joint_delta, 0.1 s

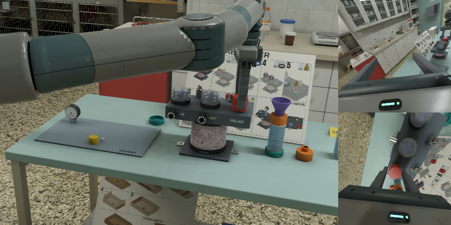R joints 99 53 -95 56 -87 95 -108, 694 -578 181, 0 0 -100, 93 36 0, 53. L joints 57 35 -10 138 -125 89 19, 601 182 443, 83 -52 -20, -55 -82 -17, 128. Torso joints 675. Base. Camera -390 -825 575, 85 37 -37, 41 -91 3

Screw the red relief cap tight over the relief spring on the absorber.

R499498500496500500483482 B500500500
